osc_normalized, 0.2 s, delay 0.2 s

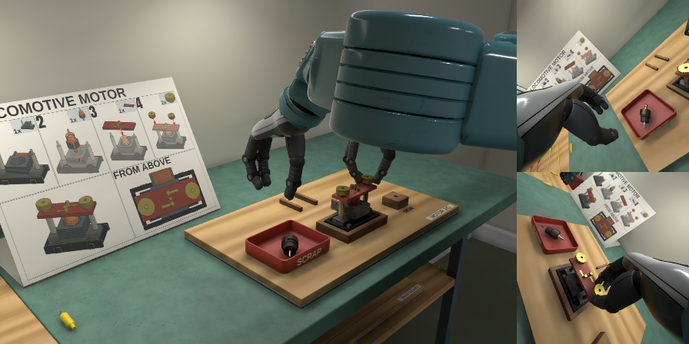R 505 -31 113, 0 0 -100, 95 32 0, 17, tips 15 31 124, 24 63 125, 6 62 124. L 535 232 171, 0 0 -100, -99 15 0, 42, tips 15 -18 124, 24 -75 125, 7 -75 125. Base. Camera 114 822 472, 57 -74 -36, -79 -61 1

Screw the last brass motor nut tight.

[-0.001, 0.002, 0.000, -0.005, 0.008, -0.672, 0.96, 0.000, 0.000, 0.000, 0.000, 0.000, 0.000, 0.000, 0.000, 0.000, 0.000, 0.000, 0.000, 0.000, 0.000, 0.000, 0.12, 0.000, 0.000, 0.000, 0.000, 0.000, 0.000, 0.000, 0.000, 0.000, 0.000, 0.000, 0.000]
